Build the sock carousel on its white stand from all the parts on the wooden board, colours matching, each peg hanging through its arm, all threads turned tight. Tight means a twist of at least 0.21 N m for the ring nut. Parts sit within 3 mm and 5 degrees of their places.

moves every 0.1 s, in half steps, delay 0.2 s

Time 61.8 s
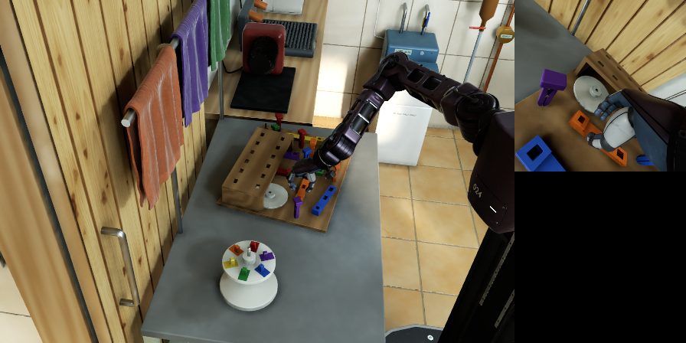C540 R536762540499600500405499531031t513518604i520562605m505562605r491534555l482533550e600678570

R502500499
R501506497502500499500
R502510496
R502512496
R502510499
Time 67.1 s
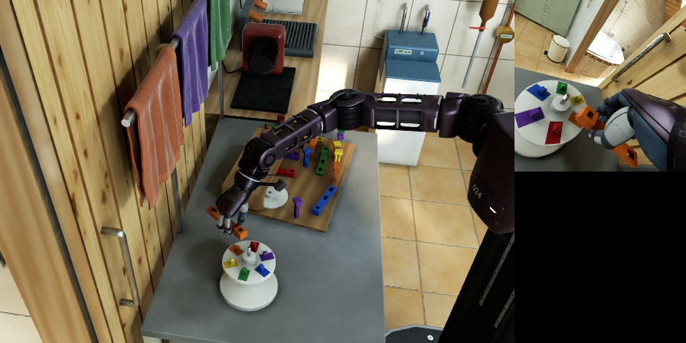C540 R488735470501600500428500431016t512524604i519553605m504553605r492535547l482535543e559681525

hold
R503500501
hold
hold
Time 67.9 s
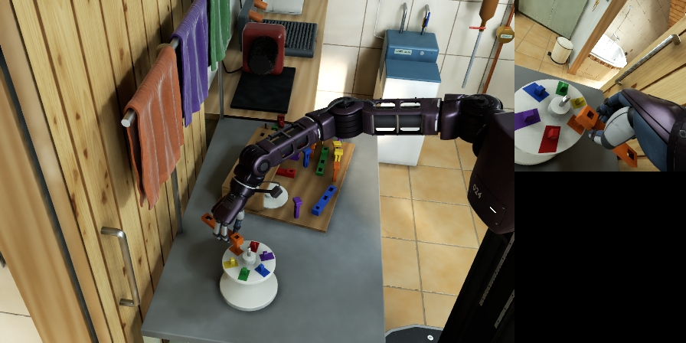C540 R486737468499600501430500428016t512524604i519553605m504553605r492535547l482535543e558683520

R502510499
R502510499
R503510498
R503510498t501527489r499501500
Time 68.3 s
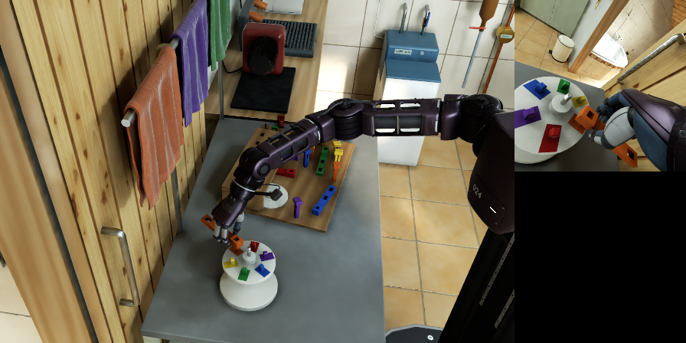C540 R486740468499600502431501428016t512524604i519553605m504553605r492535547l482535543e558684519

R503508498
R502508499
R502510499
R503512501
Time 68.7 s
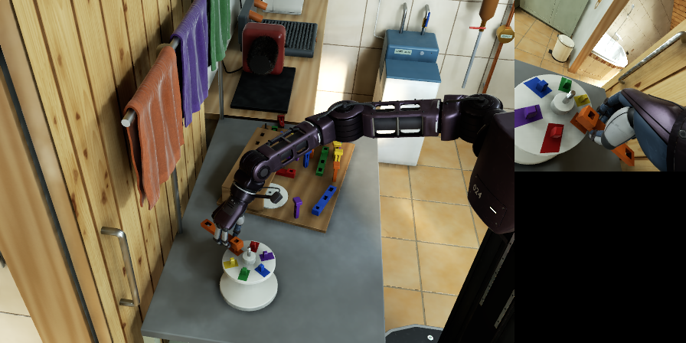C540 R486741468499600502431500428016t511524604i519553605m504553605r491536547l482535543e558685518

R503512501
R502510499
R502498499
hold
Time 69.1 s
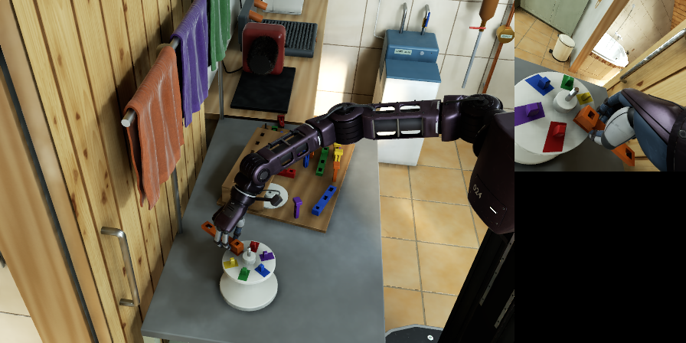C540 R487743468499600502431500428016t511524604i519553605m504553605r491536547l482535543e558686518

hold
hold
hold
hold
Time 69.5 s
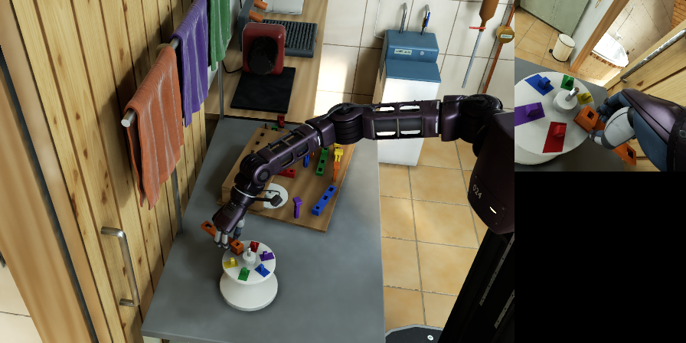C540 R487743468499600502431501428016t511524604i519553605m504553605r491536547l482535543e558686518

hold
R502498499501502502500
R502498499500504504500
R503500498
R502504499499502503500
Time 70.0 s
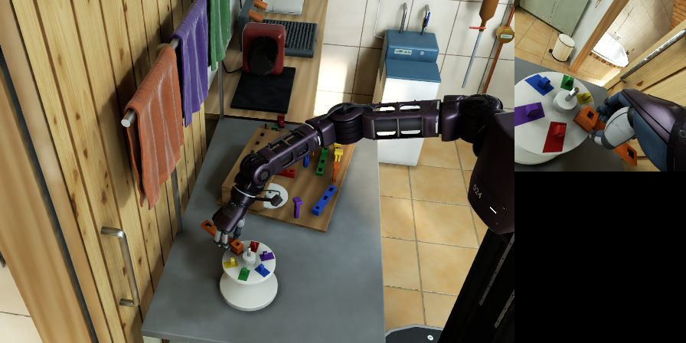C540 R487743468498600502430501428016t511524604i519553605m504553605r491536547l482535543e558686518

R502508499
R502508499
R502506499
hold
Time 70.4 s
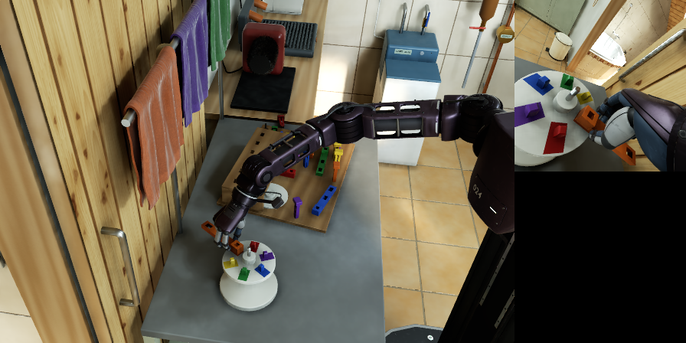C540 R487744468497600502429499429016t511524604i519553605m504553605r491536547l482535543e559687519

hold
Rt502520493i499490496m501490496
Rt500506499i500497499m500497499
Rt500499500i500501500m500501500
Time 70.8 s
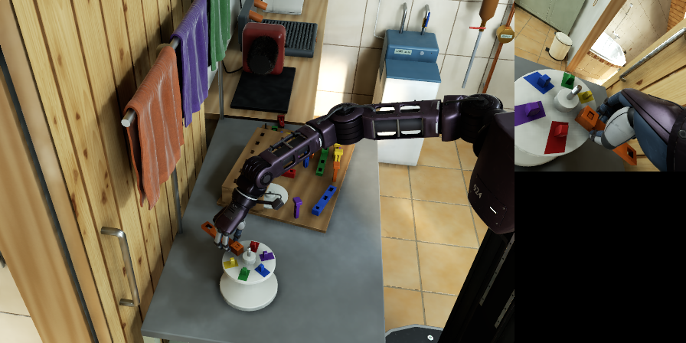C540 R487745468496600502429499429016t511524604i519553605m504553605r491536547l482535543e559687518

Rt500497500i500503500m499503500
Rt500495500i500505500m499505500
Rt500493500i500508500m500508500r500500503l500500502
Rt501493500i500506500m501506500r500498505l500499503
Rt501496500m501503500r501497504l501498505
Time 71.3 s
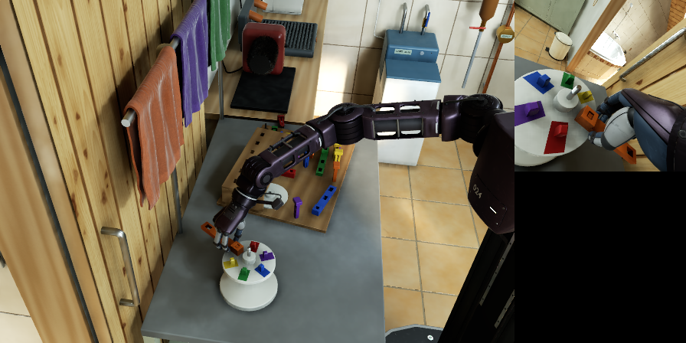C540 R486745468497600502429499429023t512521604i520557605m504557605r491536547l482535543e559687518

Rt501500500i500503501r500499504l500499503
Rm501500500r500499504l500500502
R502498499i501503501r500501503l500500501
Rr500500502l501500501
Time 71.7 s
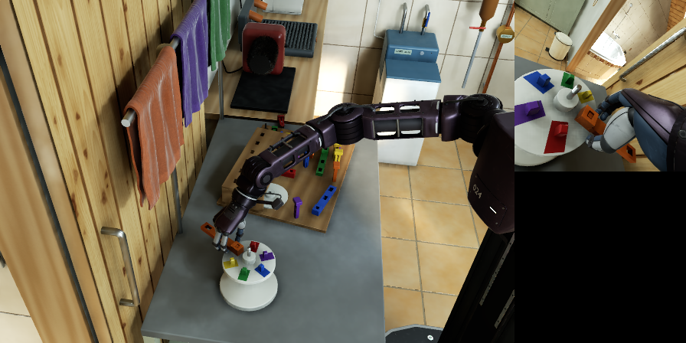C540 R487745468496600502429499429033t512516604i519561605m505562605r491534553l482533547e559687518

hold
Rl500500501
hold
Ri500502500
R503488498
R503474498l501500501
R502462499i499500500
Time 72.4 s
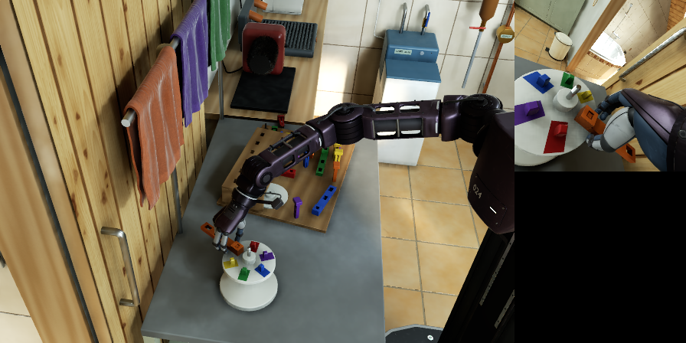C540 R486745468496600502429499429033t512517604i520562605m505562605r491534555l482533549e559687518

R502460499i500499500
R503470498l500499500
Ri500499500
R502494499
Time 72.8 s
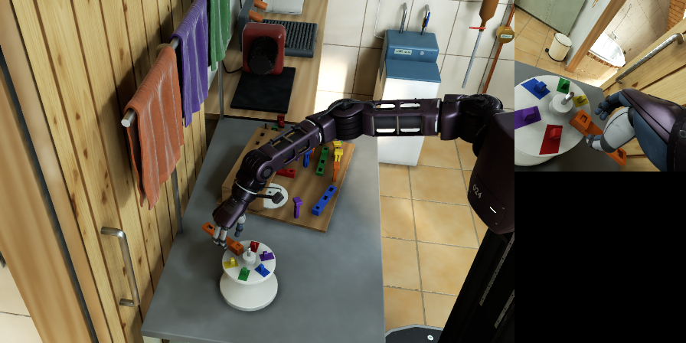C540 R486739468496600502429499429033t512517604i520563605m505562605r491534555l482533550e559684520

R502498499
hold
hold
hold
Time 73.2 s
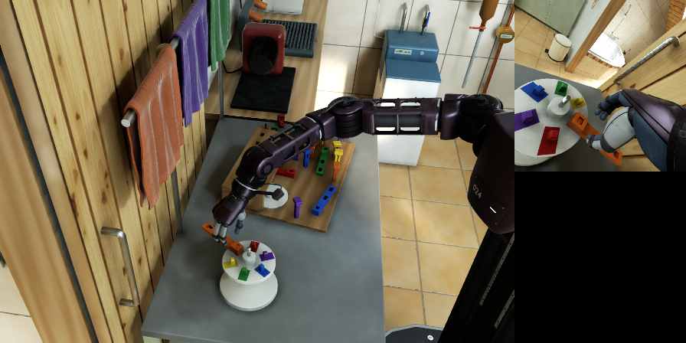C540 R486737468497600502429499429033t512517604i520562605m505562605r491534555l482532550e558683520

hold
R504498500
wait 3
B499499500
B494490500
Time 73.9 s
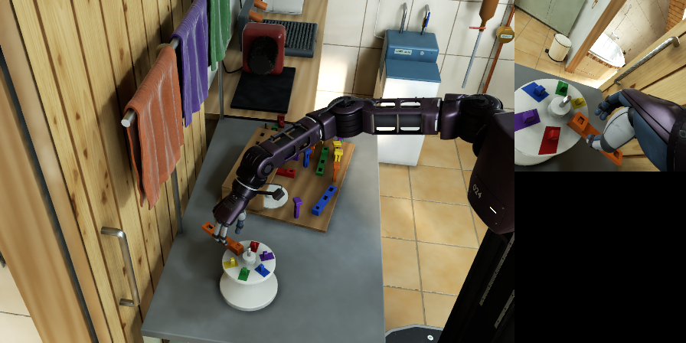C540 R487737468497600502429499429033t512517604i520562605m505562605r491534555l482532550e559683521

B486477500
B479466500
B477463500
R504498507 B482469500
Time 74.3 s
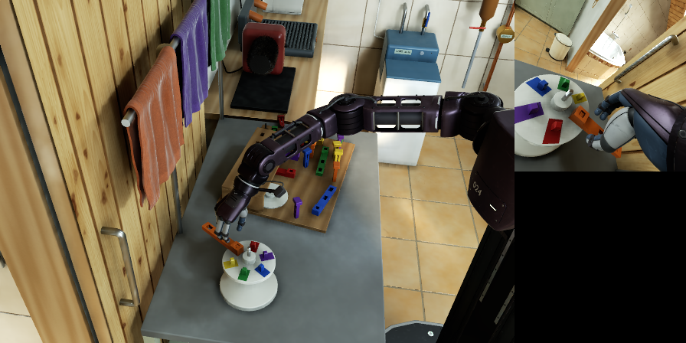C540 R489737475497600503429499429033t512517604i520562605m505562605r491534555l482532550e561683530

B490483500
hold
hold
hold
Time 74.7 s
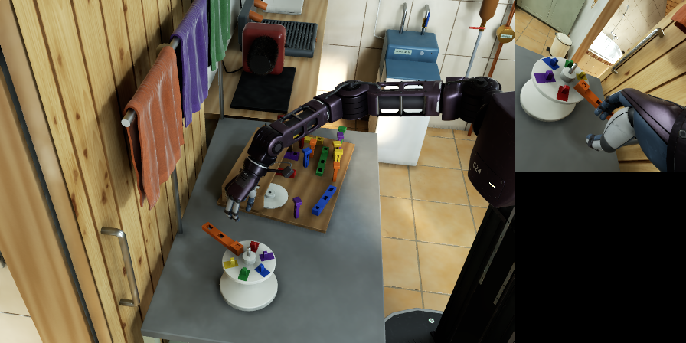C540 R493737488496600501429498429033t512517604i520562605m505562605r491534555l482532550e564684539

hold
hold
hold
hold
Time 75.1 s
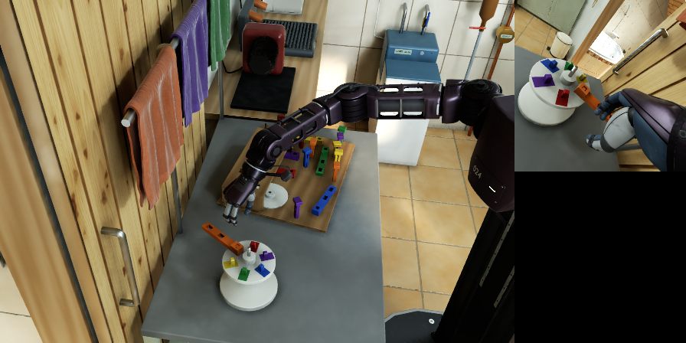C540 R492737485497600502429499429033t512517604i520562605m505562605r491534555l482532550e564684538

hold
hold
hold
R516500521501506502500
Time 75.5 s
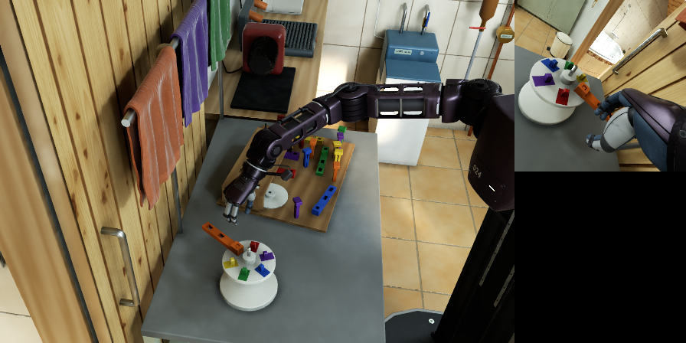C540 R492737485497600502429499429033t512517604i520562605m505562605r491534555l482532550e564684538

R529500546504514502500
R544500576505522504500
R554500593506528506500
R562504605508530505500
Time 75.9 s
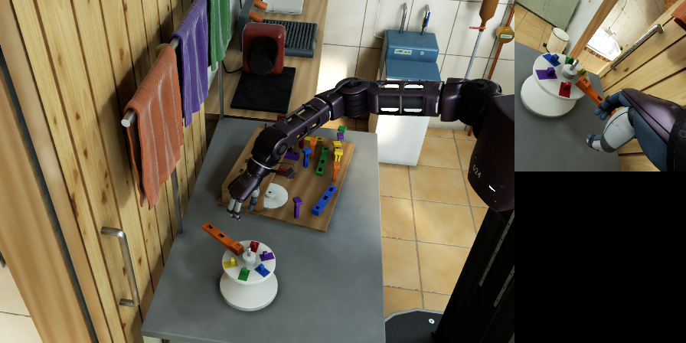C540 R495738491496600504425499434033t512517604i520562605m505562605r491534555l482532550e566683544

R564504609508532505500
R562504610509532504500
R562502610509534504500
R562504610509534504500
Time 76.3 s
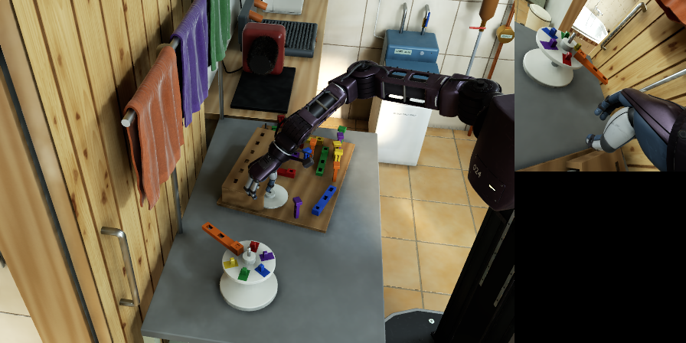C540 R508738515493599511412499453033t512517604i520562605m505562605r491534555l482532550e579681567

R562502610509534504500
R562504610510532501500
R562504610510532501500
R560504609510532501500
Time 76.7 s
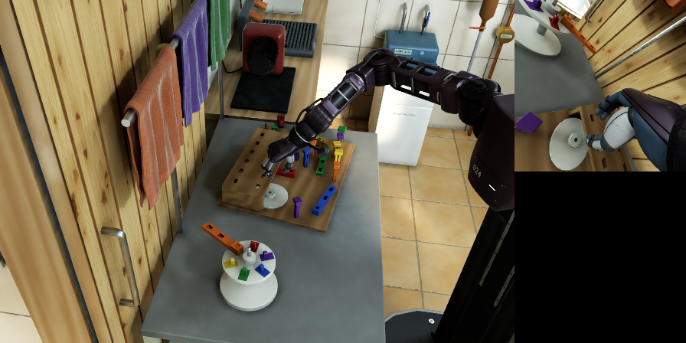C540 R521739537494598518403499474033t512517604i520562605m505562605r491534555l482532550e593678580

R560504609510532501500
R561504611509532499500
R560504609509532499500
R561504611511534498500
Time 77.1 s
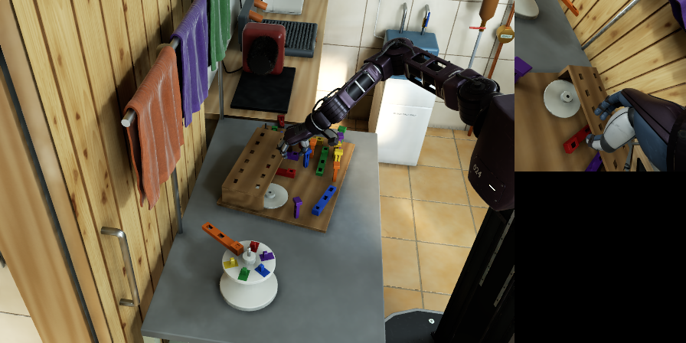C540 R531740556497597525400499493033t512517604i520562605m505562605r491534555l482532550e604675587

R559504607511532498500
R554508601511530498500
R546514587509526499500
R530528554506518498500
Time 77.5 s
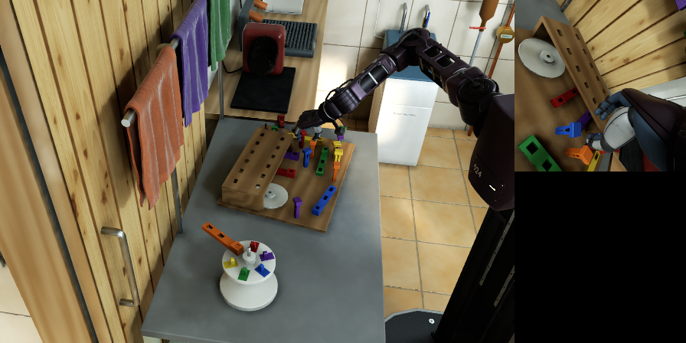C540 R543741578504595530401500515033t512517604i520562605m505562605r491534555l482532550e617670592

R516538525
R503530505
hold
hold
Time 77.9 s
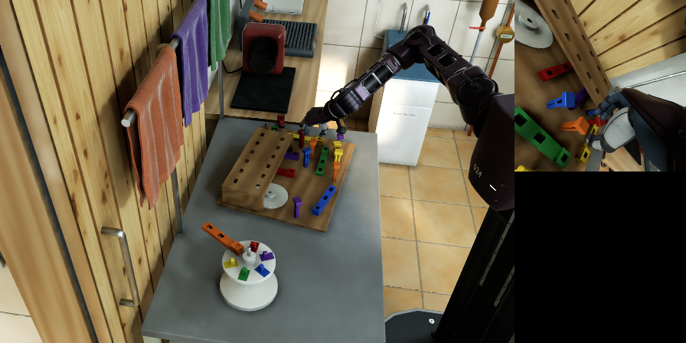C540 R549747588508594533403500525033t513517604i520562605m505562605r491534555l482532550e620669593

hold
hold
hold
R498500497
hold
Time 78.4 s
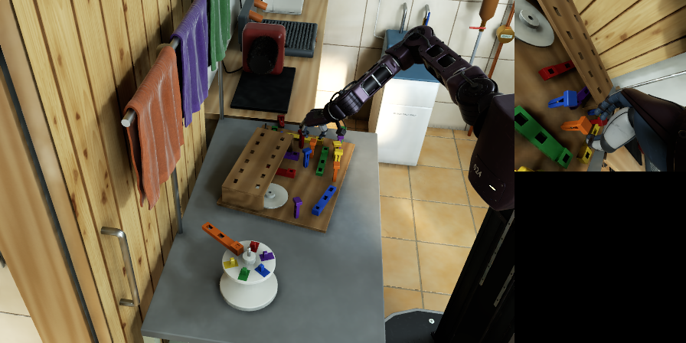C540 R549747589508594533403500525033t513517604i520562605m505562605r491534555l482532550e620669593

R498498497
hold
hold
hold
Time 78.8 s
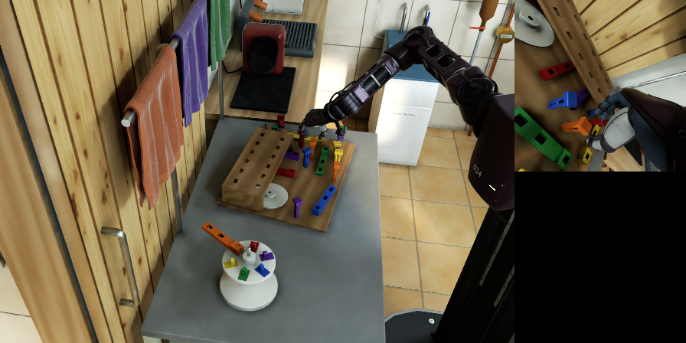C540 R548747588508594533403500525033t513517604i520562605m505562605r491534555l482532550e620669593

R501512497500504500500
R502524496
R502530496500504500500
R502526499t500504500i500495500m500495500
R500516500
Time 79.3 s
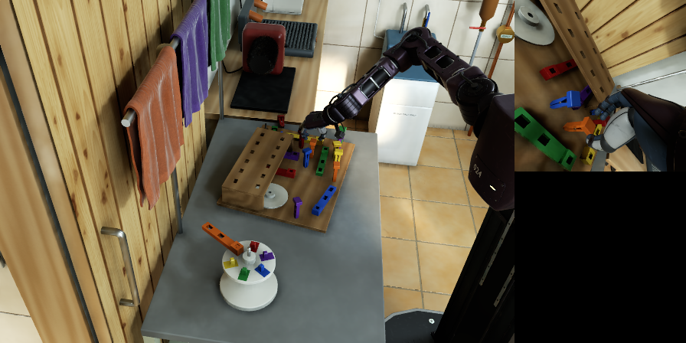C540 R549750588509594533404500526033t513517604i520562605m505562605r491534555l482532550e618670592

R501510497i500494500m500495500
Rt500503500i500494500m500495500
Rt500503500i500494500m500495500
Rt500503500i500494500m500495500
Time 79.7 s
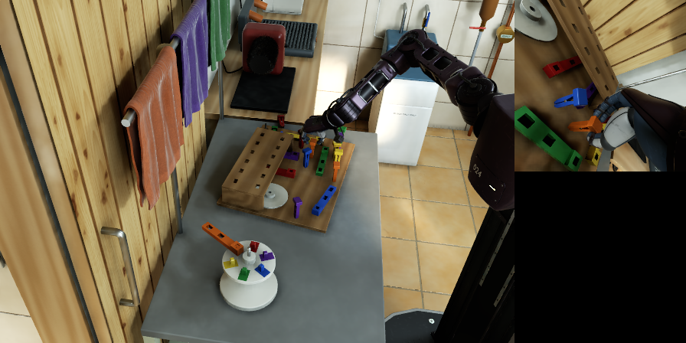C540 R549754588509594533404500527023t513521604i520556606m505556605r491534555l482532550e616672592

Rt500503500i500494500m500495500
Rt500499500i500499500m500495500
Rt500505499i499497499m500498499
Rt501512497i499495498m499497498r500500498l501501498
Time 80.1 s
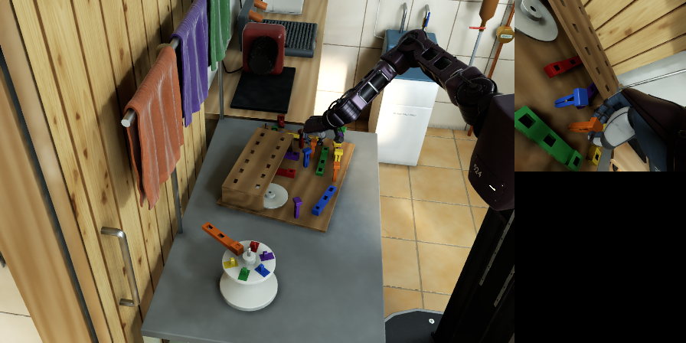C540 R549753588509594533404500527017t513521605i520551606m506551606r491534555l482532550e616671592

R500486500t501517495i499493497m499496497
R500462500r500500497
R501430497502500499500t502515496i499492497m500493497l500500498
R500404493r500500498
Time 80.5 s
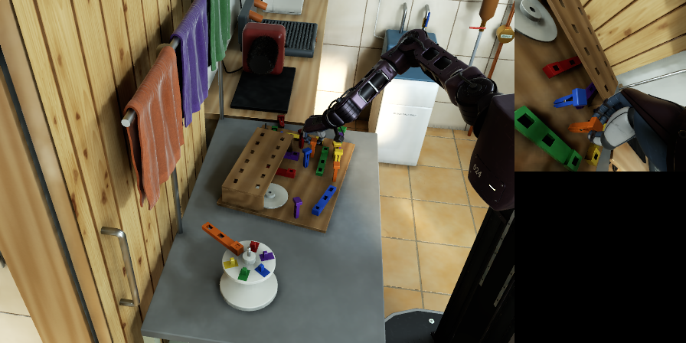C540 R548751588509594533404500527015t512523604i520551605m505552605r491534553l482533548e618670592

R491392478500494500500r500500498l500500498e531486508
R476398454500488500500e509500504
R459420429500482500500r500500498l500501498
R446452407499476498500
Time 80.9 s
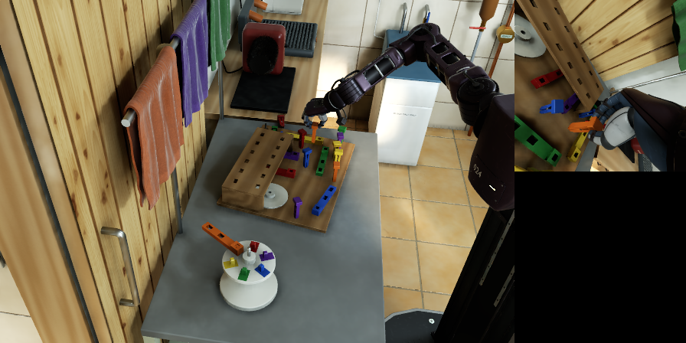C540 R547734586508594533403500525015t513523604i520551605m505551605r492534551l482533546e623667593

R437478393499472498500r500501498l500501498
R435492390500470500500
R435496390498470501500
R436496389498470501500r500501498l500501499
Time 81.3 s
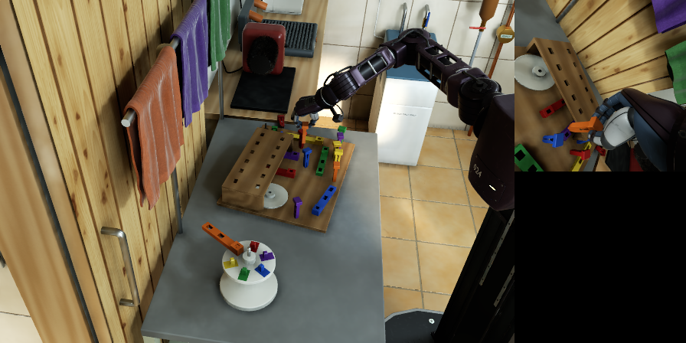C540 R537725568504594534400501509015t513523604i520551605m505551605r492534549l482534544e614670591

R438496390498470501500
R439496389498470501500
R438496390498472501500e425514446
R436496389500472500500e422508436
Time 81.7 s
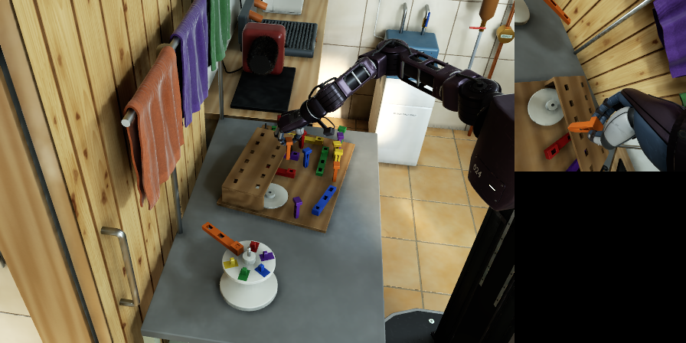C540 R523724547496594533401500488015t513523604i520551605m505551605r492535547l481535543e598675584

R436496389500470500500
R439496389498470501500
R440496391497470499500
R440496391498470501500
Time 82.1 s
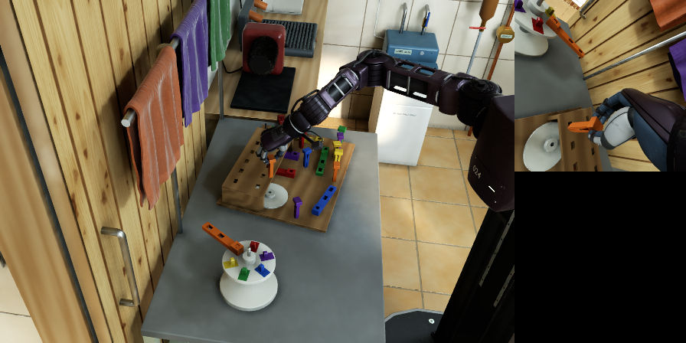C540 R510724526491594532405501469015t513523604i520551605m505551605r492535547l481536543e583677572

R438494390498470501500
R438494390498472501500
R438496390498470501500
R439496392498470501500
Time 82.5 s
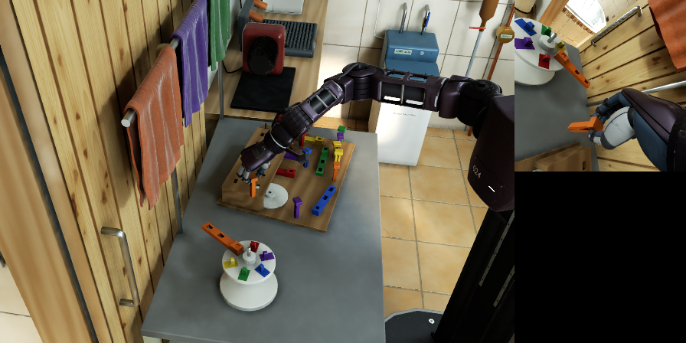C540 R497723504485595528413501451015t513523604i520551605m505551605r492535547l481536543e571678556

R442496397498472501500
R447496406498474501500
R459504424498480501500
R473518451501486502500
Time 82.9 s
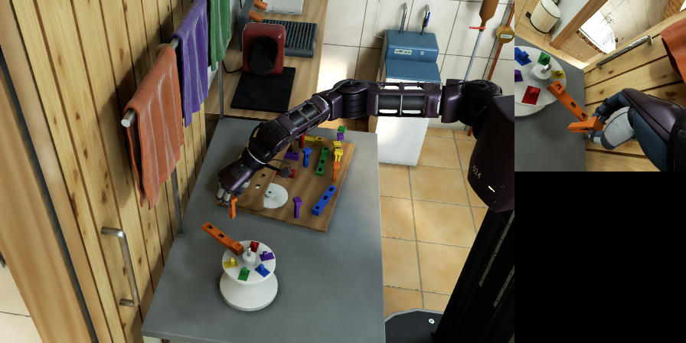C540 R485723484481595524424501435015t513523604i520551605m505551605r492535547l481536543e562679535

R487522475
R496516490
R501504497498500501500
hold
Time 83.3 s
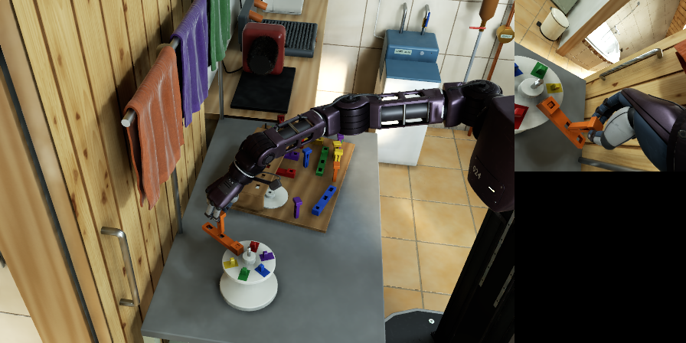C540 R479726475479595522430501429015t513523604i520551605m505551605r492535547l481536543e560680518

R503498501
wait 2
R504498500
R506498501
hold
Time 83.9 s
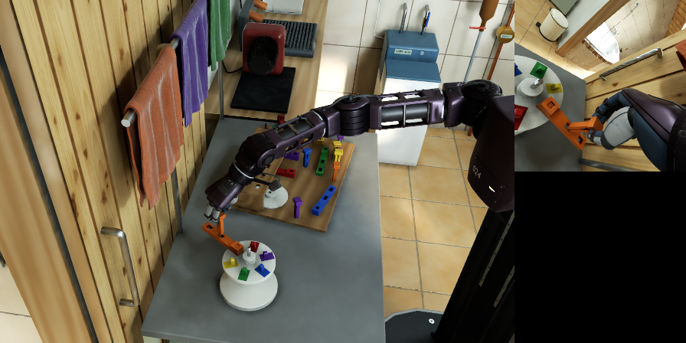C540 R479726475479595522430500429015t513523604i520551605m505551605r492535547l481536543e561680518

hold
hold
hold
R501498494501504502500
R500500493501508502500
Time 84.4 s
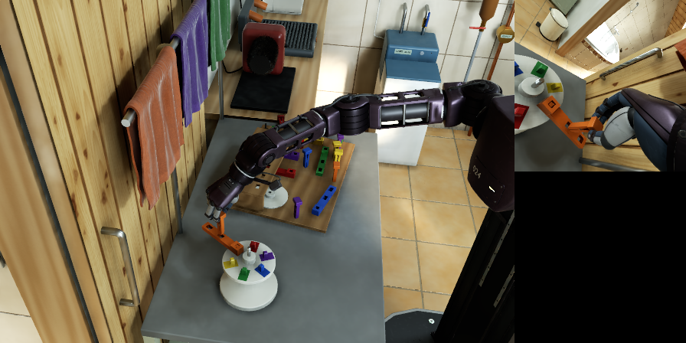C540 R480726475479595522430500429015t513523604i520551605m505551605r492535547l481536543e561681519

R500504493
R502508496
R504510500
R503508501
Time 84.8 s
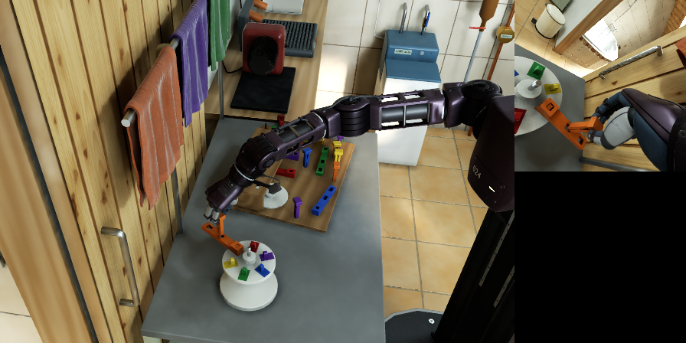C540 R479727474479595523428500431015t513523604i520551605m505551605r492535547l481536543e561681517

R503508501
R503508498
R503508498
R503508498
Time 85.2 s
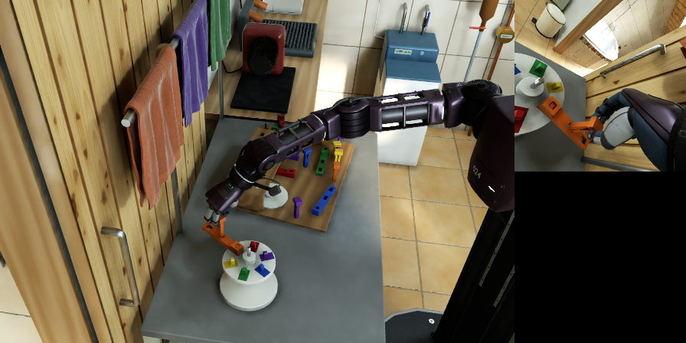C540 R479729474479595523428500431015t513523604i520551605m505551605r492535547l481536543e561682517

hold
hold
hold
R503514498e501500494
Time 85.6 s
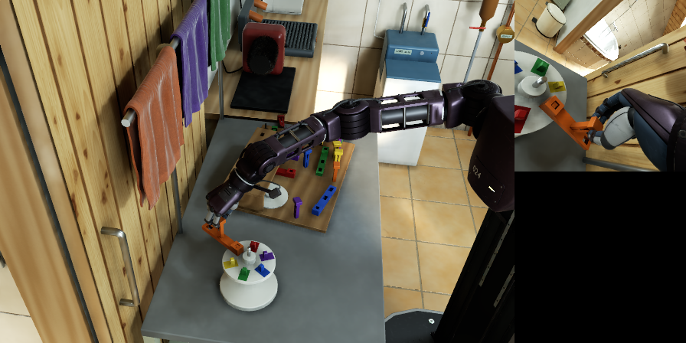C540 R479731474479595523428500431015t513523604i520551605m505551605r492535547l481536543e561683517

R503530498
R503544498
R503544498
R503536498
R505528497
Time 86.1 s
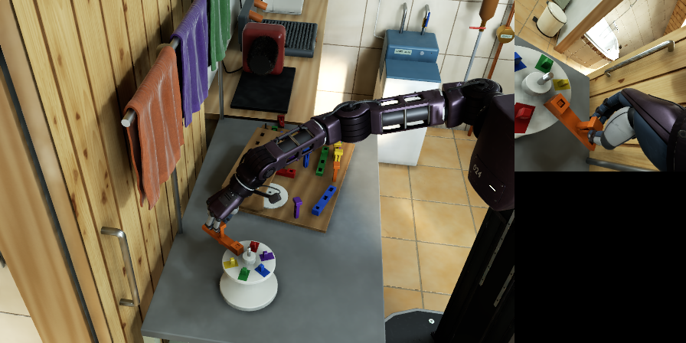C540 R480736474479595523428500431015t513523604i520551605m505551605r492535547l481536543e561684515

R505518497
R503510498t501511497i499494498m500495498r500501500
R502502499t500504499i500498499m500498499r500501500
R502500499t500499500i500501500m500501500r500499500
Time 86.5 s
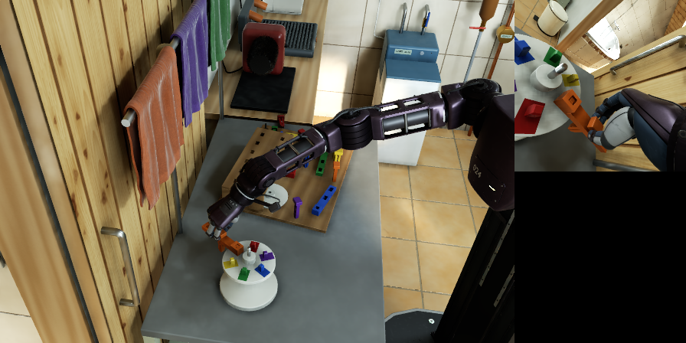C540 R480742474479595523428500431015t513523604i520551605m505551605r492535547l481536543e562687513

Rt500497500i500503500m500503500r500499500
Rt500495500i500505500m500505500
Rt500494500i500510500m500509500r500499503l501498502
Rt500497500i500507500m500507500l501497503
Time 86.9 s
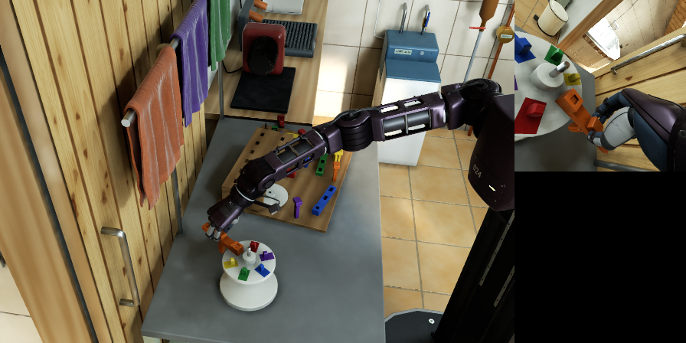C540 R480743474479595523428500431019t513521604i520552605m506553605r492535547l481536543e562688512

Rm500504500r500499506l500499503
Rt500501500l500499502
Rl500500502
Rr500500502
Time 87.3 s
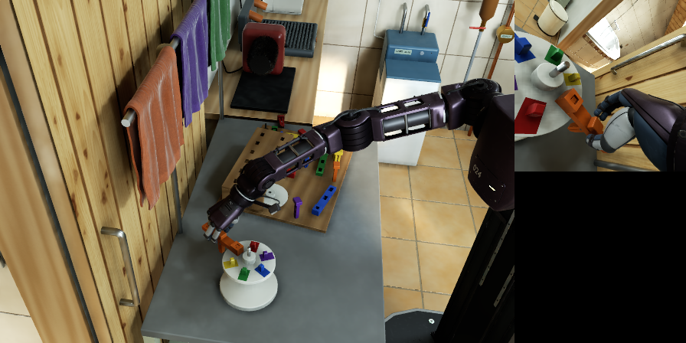C540 R480743474479595523428500431031t512517604i520561605m506561605r492534551l482533545e562688512

Rr500500502
Rl500500501
Rl500500501
R504484500l500500501
R504458500l500500502
R521446515499486498500t500498500i499503500m500502500
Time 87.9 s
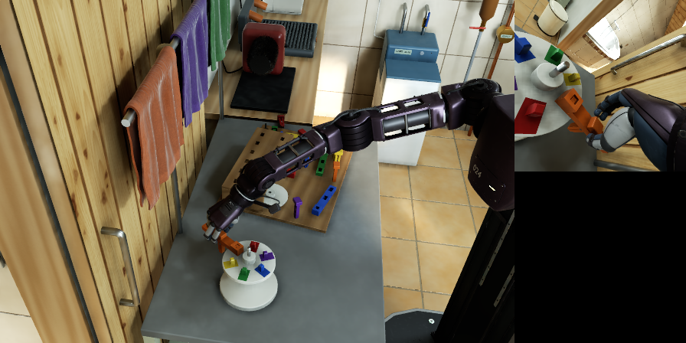C540 R480743474479595523428500431030t513518604i520561605m506561605r492534555l482533548e562688512

R552454538495462496500
R581476565495442492500
R597498578492430488500
R603516579494424487500e539516617
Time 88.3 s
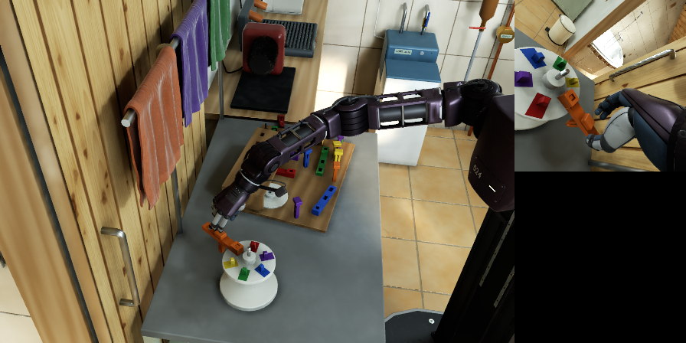C540 R485734478477596518439500421034t512516604i520563605m506563605r492534555l482533550e562685524

R604522578496420486500
R603520577498422485500
R603520579498422485500
R603522579500422486500
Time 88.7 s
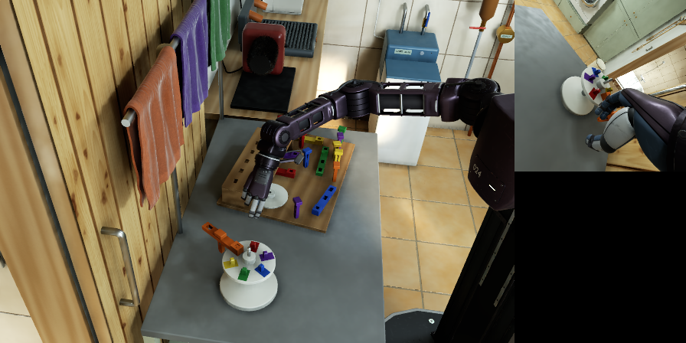C540 R505737493479598504484501401035t512516604i519564605m506563605r492534555l482533550e569688549

R601522578503422486500e525494543
R603520577505420485500e520476539
R600520576506420487500e514464534
R599524574509422487500e511454529
